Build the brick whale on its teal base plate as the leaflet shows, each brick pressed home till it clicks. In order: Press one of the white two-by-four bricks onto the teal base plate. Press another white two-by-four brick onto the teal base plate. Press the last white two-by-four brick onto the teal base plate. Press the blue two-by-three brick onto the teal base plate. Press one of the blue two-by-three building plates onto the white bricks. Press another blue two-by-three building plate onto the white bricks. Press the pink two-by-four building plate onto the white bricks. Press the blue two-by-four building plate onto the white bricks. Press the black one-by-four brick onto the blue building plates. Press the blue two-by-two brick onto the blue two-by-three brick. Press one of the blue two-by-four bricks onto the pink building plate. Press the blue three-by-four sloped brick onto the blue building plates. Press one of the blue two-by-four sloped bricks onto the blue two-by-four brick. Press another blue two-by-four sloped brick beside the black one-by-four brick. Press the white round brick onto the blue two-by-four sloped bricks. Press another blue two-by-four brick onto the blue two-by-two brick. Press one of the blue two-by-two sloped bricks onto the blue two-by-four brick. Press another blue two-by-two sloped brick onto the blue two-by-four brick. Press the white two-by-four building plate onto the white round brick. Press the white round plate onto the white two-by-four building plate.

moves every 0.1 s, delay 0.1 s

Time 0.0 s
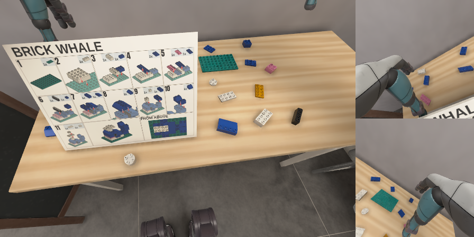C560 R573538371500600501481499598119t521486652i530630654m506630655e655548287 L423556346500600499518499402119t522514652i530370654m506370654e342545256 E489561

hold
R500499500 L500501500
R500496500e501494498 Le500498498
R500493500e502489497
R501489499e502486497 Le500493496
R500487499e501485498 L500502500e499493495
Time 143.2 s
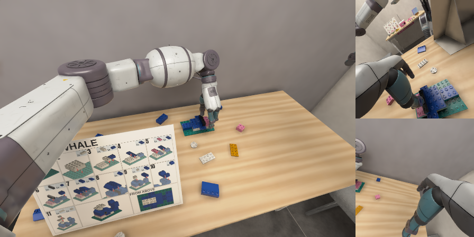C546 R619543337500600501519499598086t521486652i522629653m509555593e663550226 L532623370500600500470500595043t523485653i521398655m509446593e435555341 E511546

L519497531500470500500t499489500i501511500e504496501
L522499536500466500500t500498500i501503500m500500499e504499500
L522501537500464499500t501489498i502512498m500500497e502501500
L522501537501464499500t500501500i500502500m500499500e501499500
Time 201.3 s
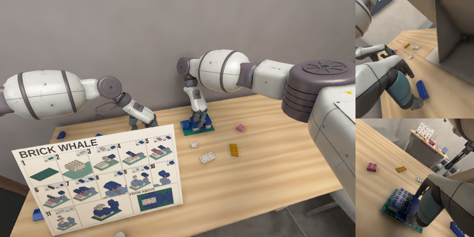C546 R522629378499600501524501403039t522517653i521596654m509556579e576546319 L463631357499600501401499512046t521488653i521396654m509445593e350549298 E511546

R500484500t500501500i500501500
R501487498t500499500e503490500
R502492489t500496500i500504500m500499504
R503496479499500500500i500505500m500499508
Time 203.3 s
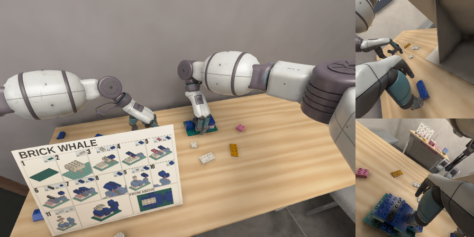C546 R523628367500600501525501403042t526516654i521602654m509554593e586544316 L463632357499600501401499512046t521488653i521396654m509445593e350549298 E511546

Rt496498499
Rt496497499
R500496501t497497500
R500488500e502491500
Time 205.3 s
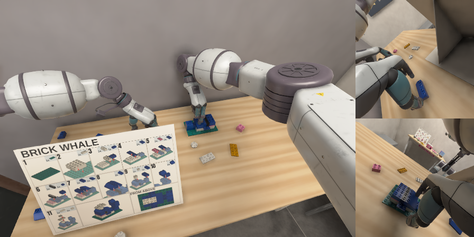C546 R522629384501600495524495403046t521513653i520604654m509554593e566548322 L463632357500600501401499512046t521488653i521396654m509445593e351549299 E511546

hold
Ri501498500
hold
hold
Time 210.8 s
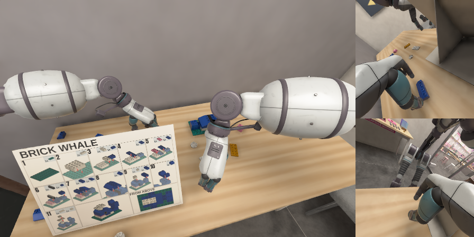C546 R524620298501600501454501411022t521528653i522587654m509554593e632540288 L463632357500600501401500512046t521488653i521396654m509445593e350549298 E511546

R463500448499518501500e498505501
R454500455499518501500e487505513
R447500464499518501500e477506523
R443500472499518501500e467506530
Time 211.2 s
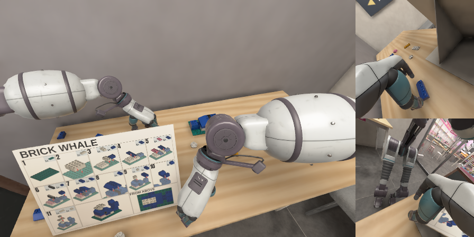C546 R507620277502600501432502427023t521528653i522588655m509554593e631541288 L463631357499600501401499512046t521488653i521396654m509445593e350549299 E511546

R439500477499518502500e459507534
R438500481500518502500e452507535
R441500484500517502500e449509532
R445500488500516502500e451512527
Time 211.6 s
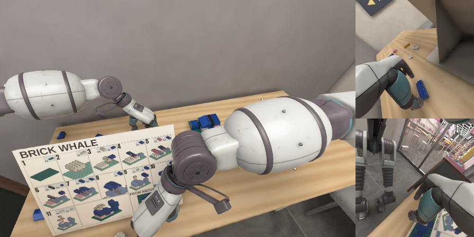C546 R485620268502600500417502444023t521528653i522588655m509554593e613543303 L463632357499600500401499512046t521488653i521396654m509445593e350549299 E511546

R451504491500514502500
R458510493500512502500
R467518494500509501500
R475524496500507501500
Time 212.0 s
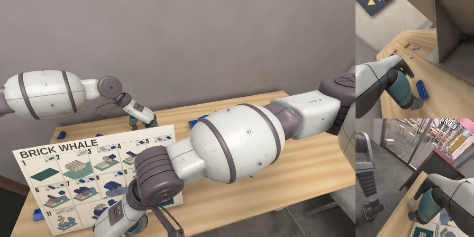C546 R462623264501600499407501464023t521528653i522588655m509554593e593550313 L463632357499600501401499512046t521488653i521396654m509445593e350549299 E511546

R482522498501505501500
R489515498501503501500
R495508499
hold
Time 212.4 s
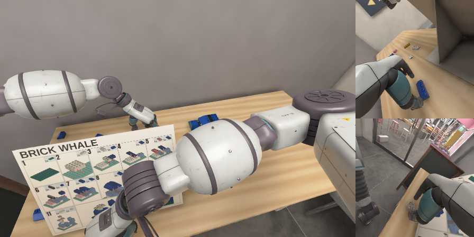C546 R456630263501600499405501470023t521528653i522588655m509554593e585561314 L463632357499600501401499512046t521488653i521396654m509445593e350549298 E511546

hold
hold
L499503499
L498505497
L498506496499500499500
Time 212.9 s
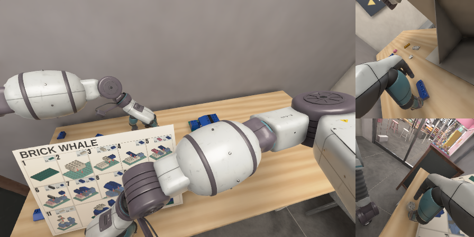C546 R456631263500600500405500470023t521528653i522588655m509554593e585562314 L463632357499600501401499512046t521488653i521396654m509445593e350549298 E511546

L498507497
L498512498
L499515499
L500514500
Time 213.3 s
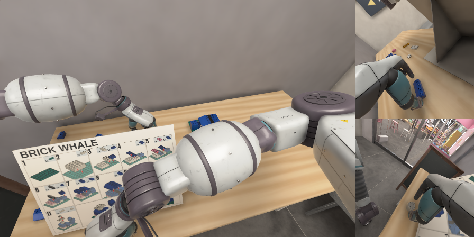C546 R456631263500600500405500470023t521528653i522588655m509554593e585562314 L462636355500600500401500512046t521488653i521396654m509445593e350551298 E511546

L500510500
L500505500
hold
hold
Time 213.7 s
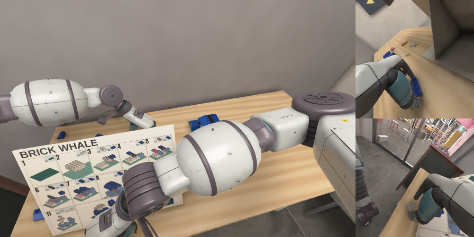C546 R456631263500600500405500470023t521528653i522588655m509554593e585562313 L462640355500600500401500512046t521488653i521396654m509445593e350552298 E511546

Lt500498500i500502500
Lt500494500i500505500
Li500505500
Lt500495500i500505500
Lt500496500i500505500
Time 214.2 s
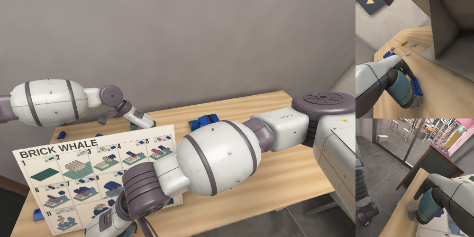C546 R456631263500600500405500470023t521528653i522588655m509554593e585562314 L462640355500600500401500512040t521483653i521400654m509445593e350552298 E511546

Li501505500
Lt501485498i502515498m500500497
Lt502474496i504525496m500501496
L500499500t503472495i504527495
L500492500t503470494i504529494m500500496
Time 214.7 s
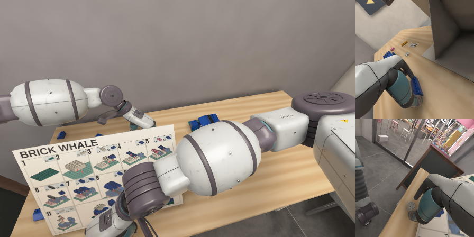C546 R456631263500600500405500470023t521528653i522588655m509554593e585562314 L462640355500600500401500512036t521481653i521403654m509446590e350552298 E511546

L502482500m500500496
L508468502500503500500t502471494m500500496e502488505
L516459504500507500500m500500496e509486514
Re499498501 L531463510500513500500
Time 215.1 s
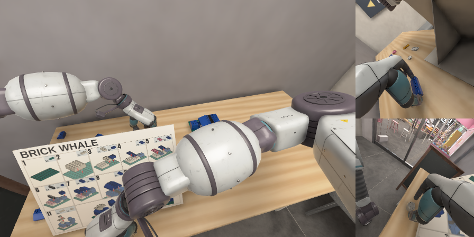C546 R456631263501600500405500470023t521528653i522588655m509554593e586562314 L464630356501600500401501515035t522481653i522403654m509446585e350550298 E511546

L546474514499518501500m500500496
L557487518499523501500
L563497519500526500500m500499497e566509553
L565501519500526500500e573508550
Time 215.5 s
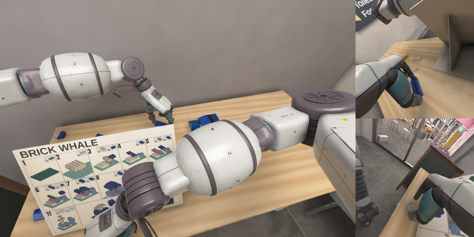C546 R456631263501600500405500470023t521528653i522588655m509554593e585562314 L484620362500600499410501543036t522481653i522403654m509446581e366549314 E511546

L565500519500526501500e579507545
L564500518500526501500e583506539
L563500518501526500500e585503532
L561500518501525500500e585501524
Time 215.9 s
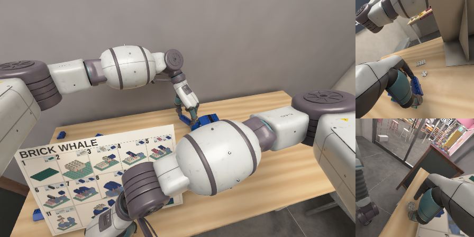C546 R456630263501600500405500470023t521528653i522588655m509554593e585562314 L512620370500600499434501575036t522480653i522403654m509445579e400552334 E511546

L558500517501523500500e585501517
L551501515501521501500e580499510
L544501513501518501500e572496504
L535502511501514500500
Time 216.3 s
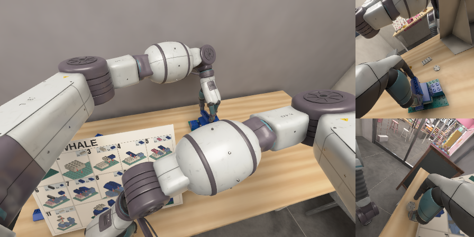C546 R456631263501600500405500470023t521528653i522588655m509554593e585562314 L535620377500600498463502593036t522480653i522403654m509445579e436553342 E511546

L527504509502511500500
L517508507502508501500
L510510504501504501500
L504508502501502500500
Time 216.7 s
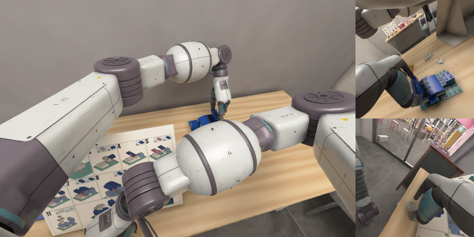C546 R456631263501600500405500470023t521528653i522588655m509554593e585562314 L546622380500600499477501597036t522480653i522403654m509445579e458553341 E511546

hold
L499501501
hold
hold
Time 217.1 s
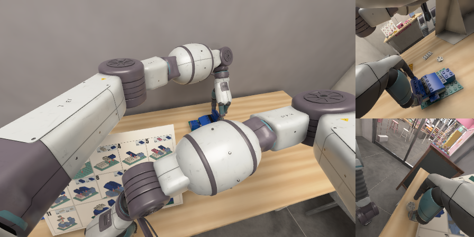C546 R456631263500600500405500470023t521528653i522588655m509554593e585562314 L547624381500600499478501598036t522480653i522403654m509445579e461554341 E511546

R500500500
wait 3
L499501499
L498502499
L497502499500500501500
